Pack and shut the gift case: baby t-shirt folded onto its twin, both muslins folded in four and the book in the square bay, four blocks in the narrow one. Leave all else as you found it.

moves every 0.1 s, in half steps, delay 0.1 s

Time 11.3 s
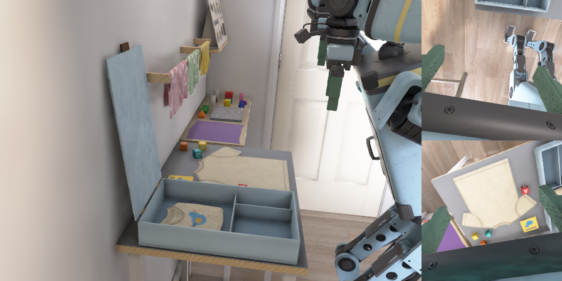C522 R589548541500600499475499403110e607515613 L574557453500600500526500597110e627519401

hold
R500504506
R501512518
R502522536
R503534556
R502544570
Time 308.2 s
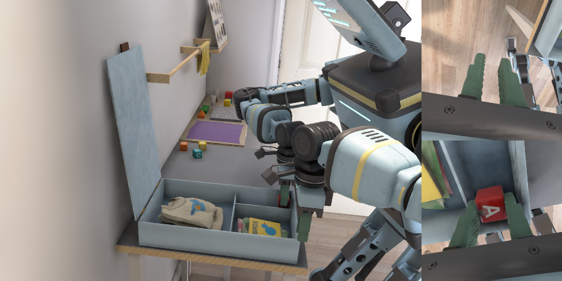C522 R562647493500600501514499599031e538593566 L556619413499600500515500599018e601567351

R500510500
R500510500
R500510500
R500510500e500498500
R500510500
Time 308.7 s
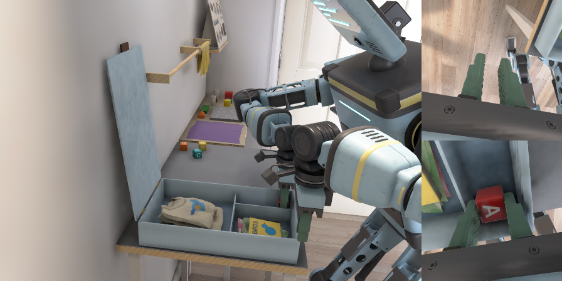C522 R562650493500600501514499599031e539594566 L556619413499600500515500599018e601567351

R500510500
R502512500
R500512500
R500510500
R500510500
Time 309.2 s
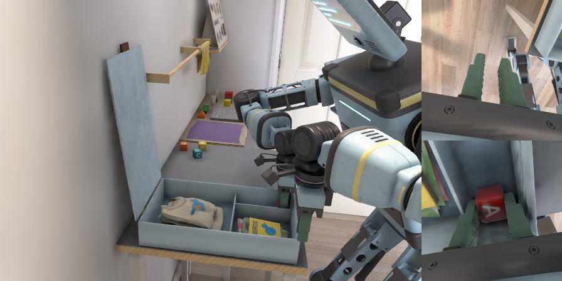C522 R562653493500600501514499599031e539595566 L556619413499600500515500599018e601567351

R500510500
R500510500
R500510500
R500500500
hold
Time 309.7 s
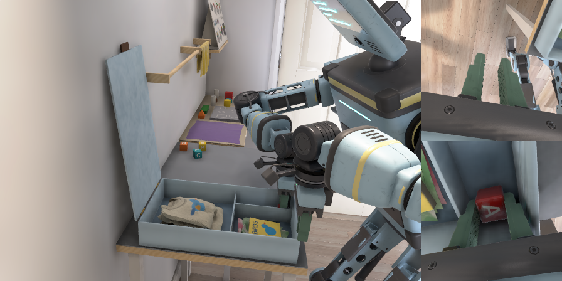C522 R562655493500600500514500599031e539596566 L556618413499600500515500599018e601567351

hold
hold
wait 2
R500500500500500500510
R500500500500500500505
hold
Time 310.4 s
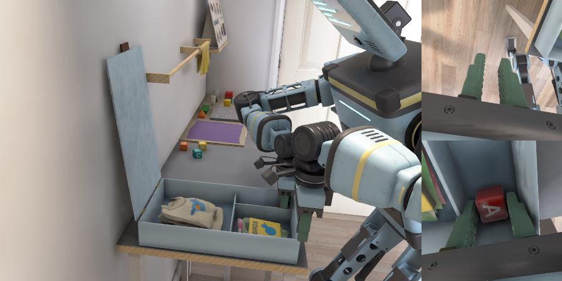C522 R562655493500600501514499599036e539596566 L556619413499600500515500599018e601567351

hold
hold
R500496500
R500490500
R500478500
R500466500
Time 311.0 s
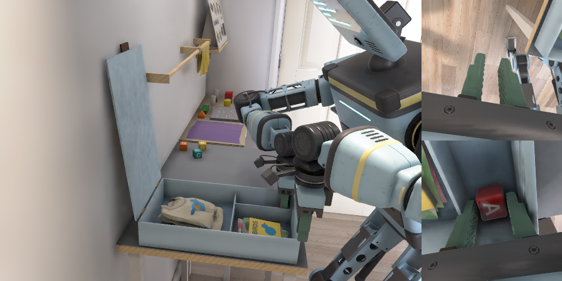C522 R562652493500600500514500599036e539595566 L556619413499600500515500599018e601567351

R500460500
R500458500
R498458500
R500460500
R500468500
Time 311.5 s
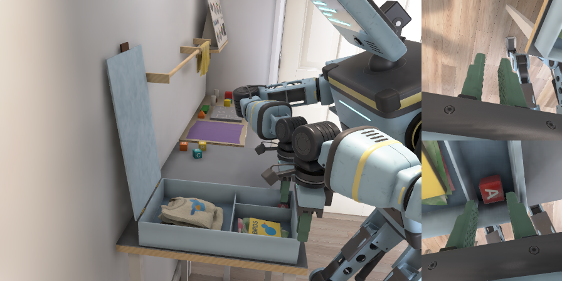C522 R562642493500600500514500599036e538590566 L556619413499600500515500599018e601567351

R500478500
R500490498
R500496498
hold
hold
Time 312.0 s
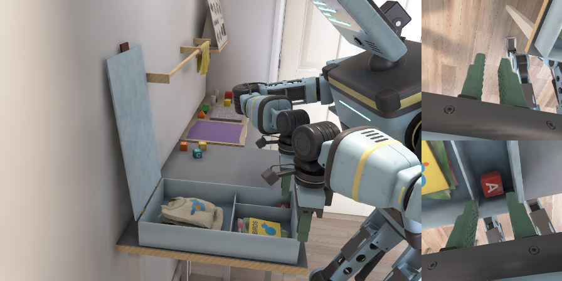C522 R562638492500600500514500599036e537588565 L556619413499600500515500599018e601567351

R492494510
R480486522500500502504
R467478543500500504500
R457474561500500504500
R454478573500498502500e522472588
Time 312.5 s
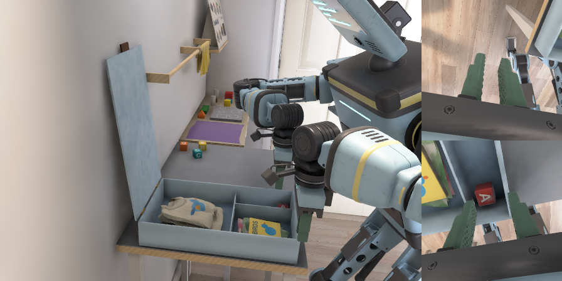C522 R555633501498600500514500599040e539584576 L556619413499600500515500599018e601567351

R454486579500496502503e532474591
R456494585500496502500
R458500587500496504500
R460504589502496502500
R460502589502494502500
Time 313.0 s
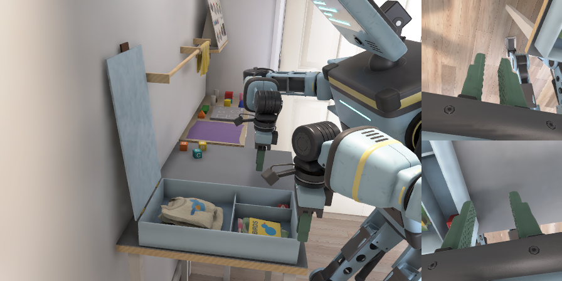C522 R543632525496600500511500599043e551580601 L556619413499600500515500599018e601567351

R458502589500494504500
R458502589500496504504
R458502589502496502500
R458500587500496502503e559484551
R458500587500496502500e557484545
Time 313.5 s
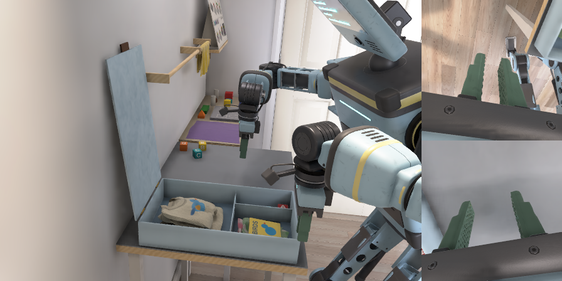C522 R531632550494600500506500600048e568577619 L556619413499600500515500599018e601567351

R458502589500494504500e553490535
R460504589e549494529
R460502589502496502500e543492525
R458504589502494502500
R458506587500494504503
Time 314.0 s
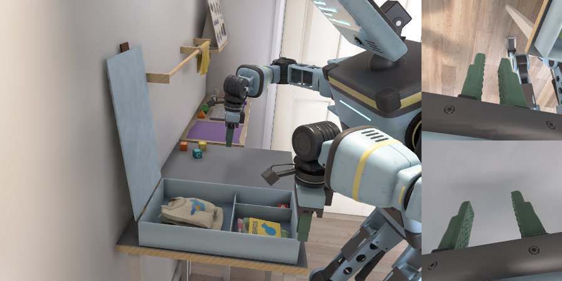C522 R520633575492600500501500600048e581574627 L556619413499600500515500599018e601567351

R458510587500496504500
R458512587500496502500
R458512587500496502500
R458514587500496504500
R458516587502496504500
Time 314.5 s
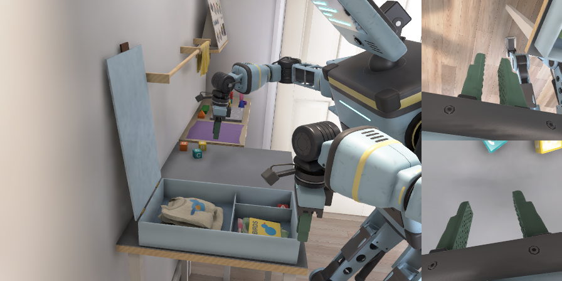C522 R509636599489599499497501600051e585575629 L556619413499600500515500599018e601567351

R460518583502496504500
R462524575500496502500
R465530563500496502500
R477530540
R488528516
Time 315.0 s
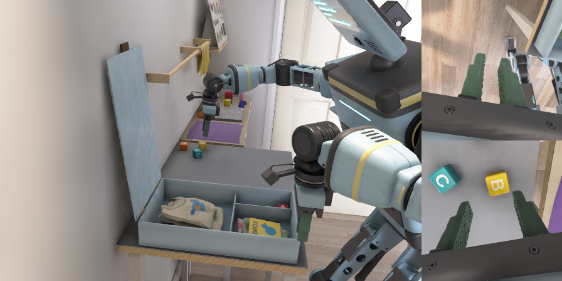C522 R499643618488599499493500600051e582577627 L556619413499600500515500599018e601567351

R496516504
hold
hold
R500506500e498494500
R498516500
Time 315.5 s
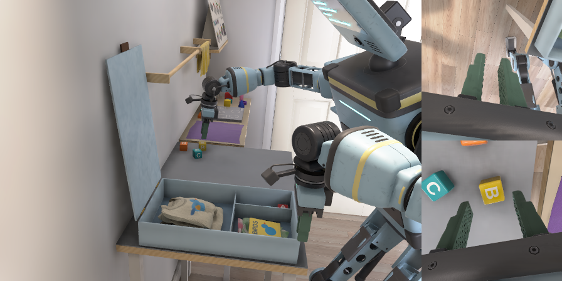C522 R499645619487599499494500600051e581578627 L556619413499600500515500599018e601567351

R496526498
R498536498
R498538500500498500500
R498538500
R496528500
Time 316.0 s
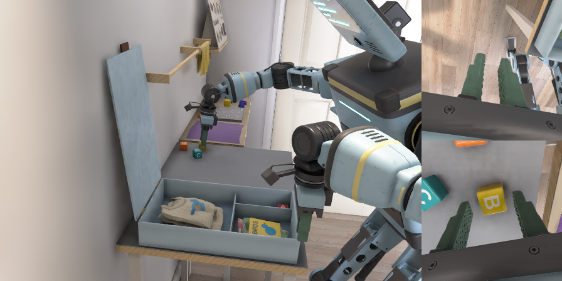C522 R498655618488599499493500600051e579580626 L556619413499600500515500599018e601567351

R498518500
hold
hold
hold
R500500500500500500487
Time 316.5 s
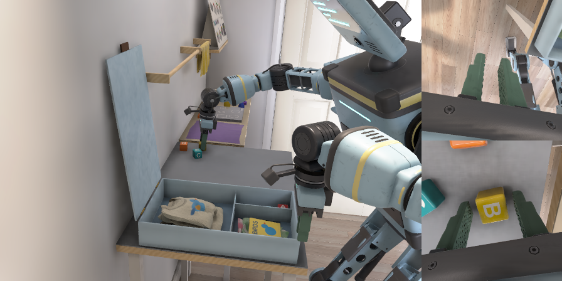C522 R498657618488599499493500600051e578581625 L556619413499600500515500599018e601567351

hold
hold
hold
R500500500500500500492
hold
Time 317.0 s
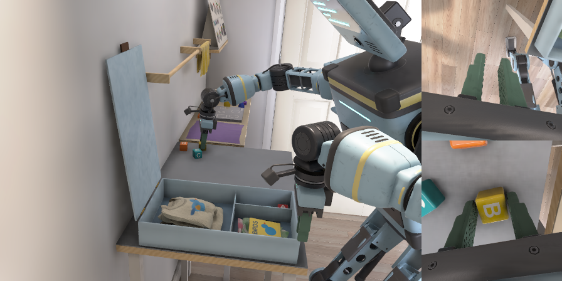C522 R498657618488599499493500600032e578581625 L556619413499600500515500599018e601567351

hold
hold
R500500500500500500490
R500500500500500500490
R500500500500500500490
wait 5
R502488500
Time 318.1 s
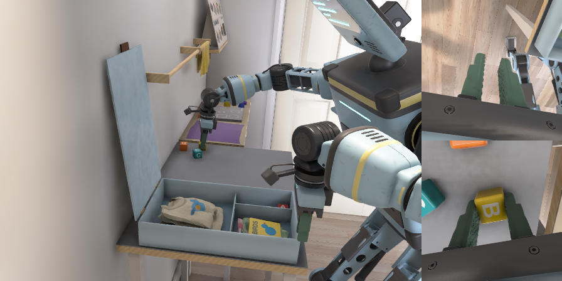C522 R498657618488599499493500600031e578581625 L556619413499600500515500599018e601567351

R506472498500500498500
R510454488
R515444474
R525444459500502500500
R531448447500504500500
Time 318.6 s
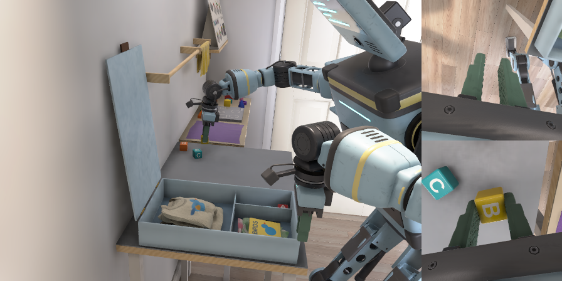C522 R502645613488599499493500600031e583577628 L556619413499600500515500599018e601567351

R533456437500506498500
R535462429498506498500
R536470425498506500500
R536474423500504500500
R536482421500504498500
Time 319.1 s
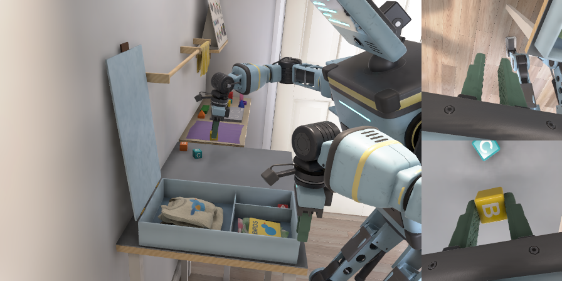C522 R510636596488599500498500600031e586575629 L556619413499600500515500599018e601567351

R534488419e486494494
R534492419500504500500
R536494419500504500500
R538498419500504498500
R536496417498504500500
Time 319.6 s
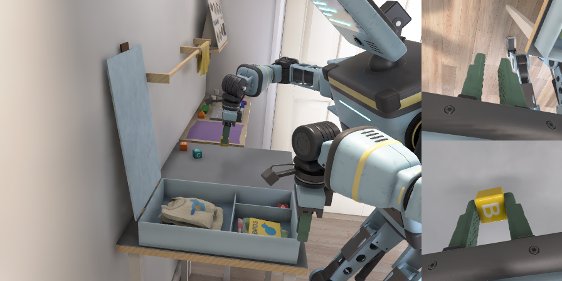C522 R521633571488599501502500600031e580575627 L556619413499600500515500599018e601567351

R534496417498504500500
R534496419
R534496419500504500500e449502467
R536496419500504500500
R536496419500504498500
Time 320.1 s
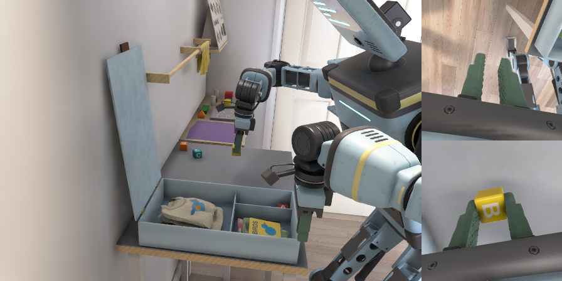C522 R531632548488599501506500600031e567577618 L556619413499600500515500599018e601567351

R534496419500504498500
R534496417500504500500
R534496417500504500500
R534496419500504500500e443502429
R534498419e446502423
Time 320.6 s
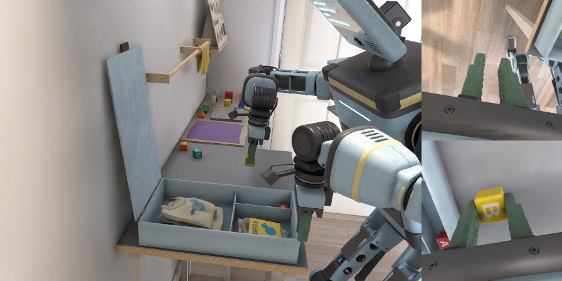C522 R540630525488599502510500600031e550579601 L556618413499600500515500599018e601567351

R534502417498504500500e450508417
R532506417e454510411
R530510419500504500500
R528514423
R525522431500502500500
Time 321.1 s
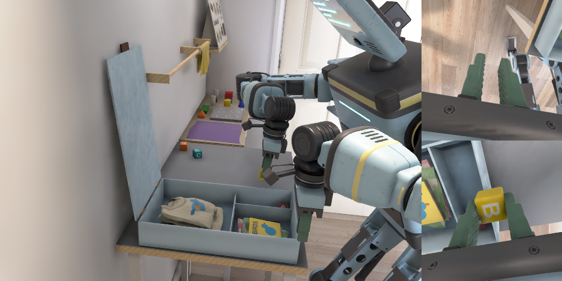C522 R549633502488599502513500599031e538582576 L556619413499600500515500599018e601567351

R519530446498502500500
R511532468
R504528486
R500516496500500500500
hold
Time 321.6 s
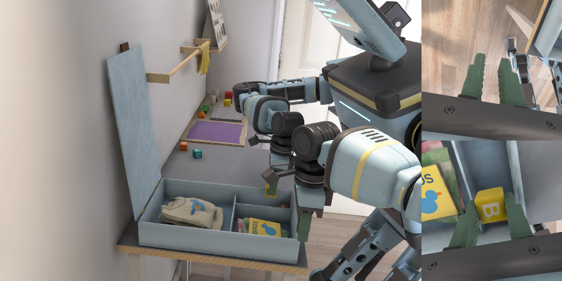C522 R552640494488599501514500599031e537587567 L556619413499600500515500599018e601567351

hold
hold
R500502500
R500506500
R500510500
R500512500
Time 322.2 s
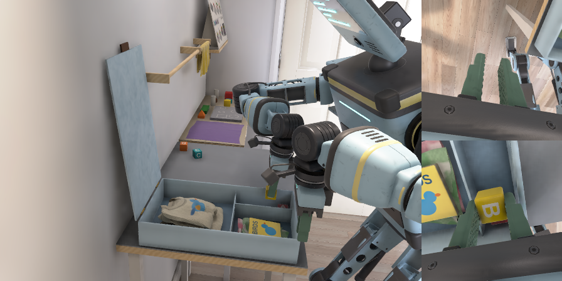C522 R552641494488599502514500599031e537588567 L556619413499600500515500599018e601567351

R500510500
R500510500
R500510500
R500512500
R500512500
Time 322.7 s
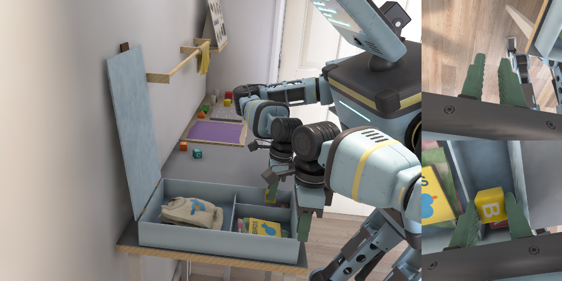C522 R552644494488599502514500599031e538590567 L556619413499600500515500599018e601567351

R500510500
R500510500
R500510500
R500510500
R500510500
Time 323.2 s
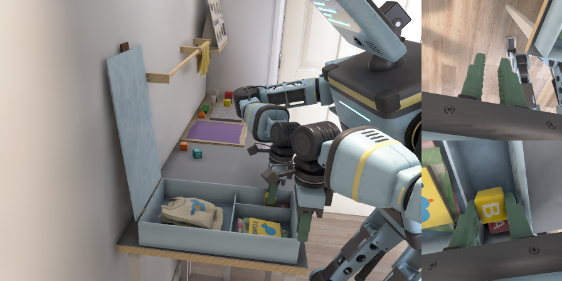C522 R552647494488599502514500599031e538592567 L556619413499600500515500599018e601567351

R500512500
R500512500
R500510500
R500510500
R500510500
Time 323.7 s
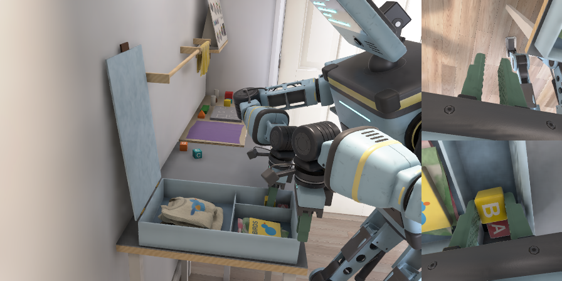C522 R552650494488599502514500599031e539593568 L556619413499600500515500599018e601567351

R500510500
R500510500
R502512500
R502512500e500498498
R500510500
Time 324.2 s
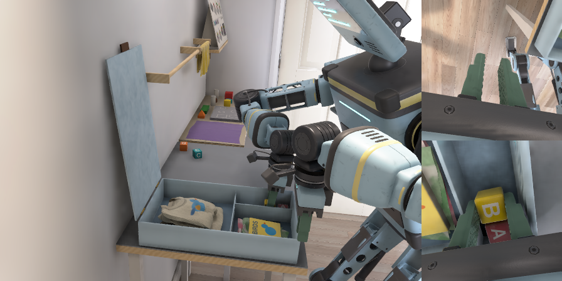C522 R552653494488599502514500599031e539595568 L556619413499600500515500599018e601567351

R500510500
R500512500
R500510500
R500500500
hold
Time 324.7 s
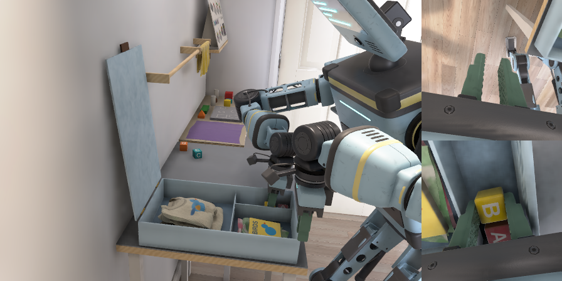C522 R552655494488599501514501599031e539595568 L556619413499600500515500599018e601567351

hold
hold
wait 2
R500500500500500500510
R500500500500500500505
hold
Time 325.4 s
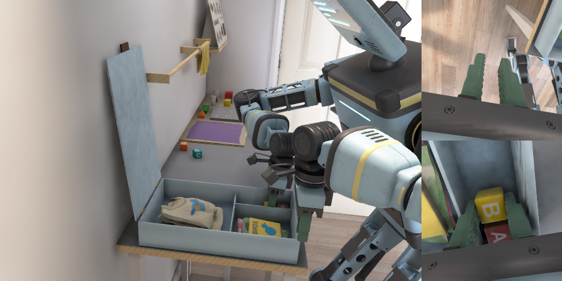C522 R552655494488599502514500599038e539595568 L556619413499600500515500599018e601567351

hold
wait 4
R500498500
R500492500
R500482500
R500470500
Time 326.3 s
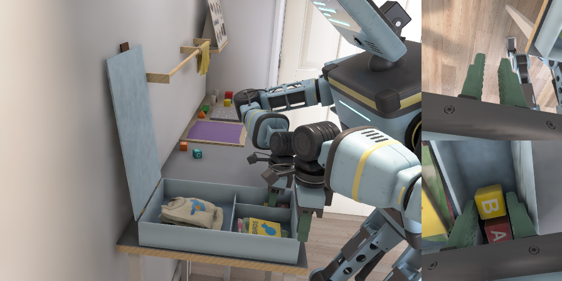C522 R552653494488599501514500599036e539594568 L556619413499600500515500599018e601567351

R498462500
R498458500
R500458500
R500460500
R500466500
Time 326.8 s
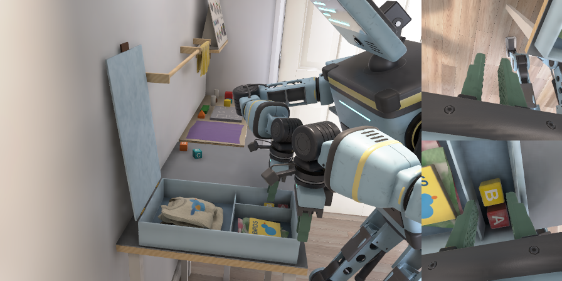C522 R552641494488599501514500599036e537588567 L556619413499600500515500599018e601567351

R500476500
R500486500
hold
hold
hold
R492494510
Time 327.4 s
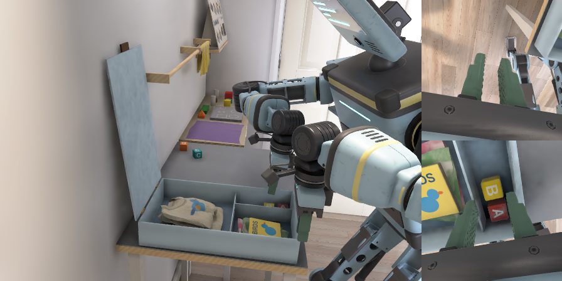C522 R552638494488599501514500599036e537587567 L556619413499600500515500599018e601567351

R482486522502498500504
R471476543502496500500
R459474561500492500500e516470574
R454478575500490500500e526470589
R452486581500488500503
